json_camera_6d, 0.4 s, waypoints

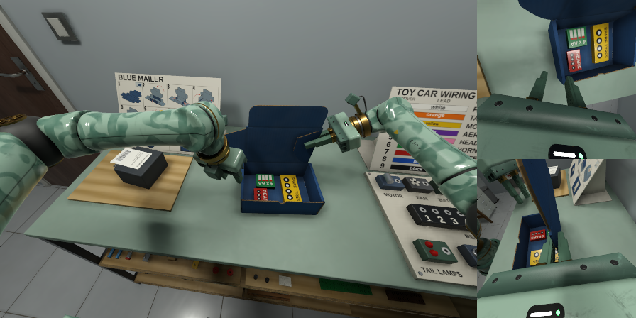R 212 -48 535, -88 31 36, 2 -74 67, 7. L -18 48 483, 25 51 83, 89 21 -40, 35. Base. Head 8 46. Camera 1320, 0 -70 -72
{"right": {"position": [0.212, -0.048, 0.535], "rotation": [-0.479, -0.595, -0.645, 0.016, -0.741, 0.671], "gripper": 0.007}, "left": {"position": [-0.018, 0.048, 0.483], "rotation": [0.376, -0.836, 0.399, 0.892, 0.210, -0.400], "gripper": 0.035}, "base": [0.000, 0.000, 0.000], "head": [0.143, 0.798]}

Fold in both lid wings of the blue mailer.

{"right": {"position": [0.212, -0.047, 0.536], "rotation": [-0.483, -0.597, -0.640, 0.022, -0.739, 0.673], "gripper": 0.007}, "left": {"position": [-0.080, 0.032, 0.483], "rotation": [0.569, -0.790, 0.227, 0.715, 0.339, -0.612], "gripper": 0.031}, "base": [0.000, 0.000, 0.000], "head": [0.142, 0.798]}
